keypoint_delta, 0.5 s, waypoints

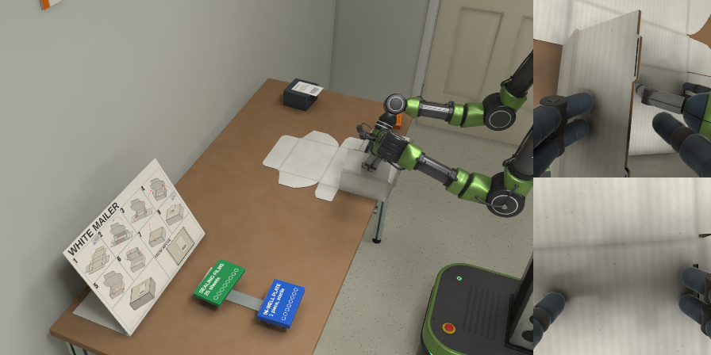R 367 1262 1637, -24 96 13, 38 -4 92, 89, tips 0 -54 145, 12 53 147, -12 52 146. L 348 1142 1496, -21 85 47, 37 -38 85, 48, tips 0 33 145, 12 -31 147, -12 -34 147. Base. Camera 2063, 0 63 77, 100 0 0

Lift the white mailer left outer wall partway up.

R501509499501502499504497507t500499500i500500500m500502500 L455455476501512485507503490t500500500i500500500m500506499 B500500500
